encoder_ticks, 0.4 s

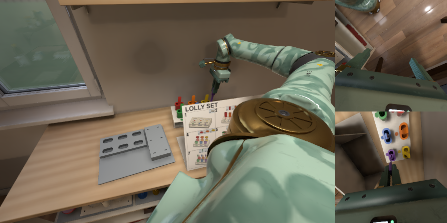R joints 91 108 -90 87 -121 105 -96, 246 -675 1030, 0 0 -100, 68 -74 -1, 7. L joints 10 71 -37 106 83 -78 51, 323 430 798, 0 0 -100, 0 100 0, 110. Torso joints 372. Base. Head -54 43. Camera 102 -68 1414, 43 -60 -68, -81 -58 0
3082,3273,1029,3042,668,3238,959,7,2159,2861,1622,3249,2991,1164,2627,110,372,0,0,2048,1431,2534

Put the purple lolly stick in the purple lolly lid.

3113,3268,975,3030,676,3203,968,0,2159,2857,1621,3244,2989,1164,2624,110,374,0,0,2048,1432,2534
